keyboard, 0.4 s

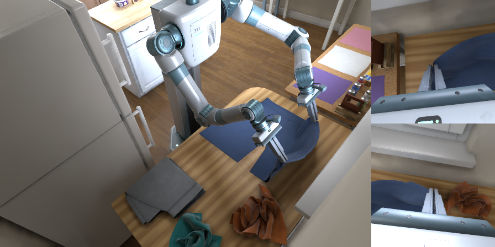R 308 927 537, 48 72 -50, -72 0 -69, 4. L 545 1001 803, 32 88 -34, -72 0 -69, 10. Base. Camera 1882, -9 76 64, 99 12 0

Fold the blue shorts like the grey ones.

R> a17 r18 w17 k1 l1 z2 L> a9 r9 w9 k2 l2 x4
